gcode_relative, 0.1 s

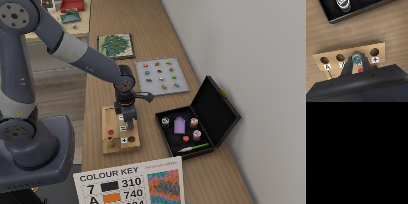R 408 46 59, 1 1 -100, 10 -99 -1, 27. Base. Camera 411 -554 758, 11 70 -70, 98 -17 -2

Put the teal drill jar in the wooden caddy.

G91 G1 X0.2 Y0.2 Z-4.1 A0.0 B0.0 C0.0 S22.9
